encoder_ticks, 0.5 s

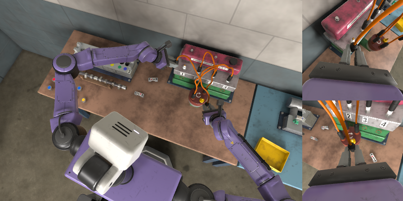R joints 76 78 85 133 39 45 24, 479 -182 221, 58 40 -71, 57 -82 0, 17. L joints 94 41 76 94 88 39 -16, 617 55 262, 40 -58 -71, -82 -57 1, 17. Torso joints 828. Base. Camera 102 -110 1206, 28 19 -94, 43 -90 -5
2916,2938,3020,3566,2489,2562,2322,17,3122,2517,2912,3112,3044,2494,1861,17,828,0,0,2048

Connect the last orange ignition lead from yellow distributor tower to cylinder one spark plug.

2915,2837,3020,3482,2469,2560,2353,0,3095,2425,2923,3015,3052,2478,1859,0,828,0,0,2048
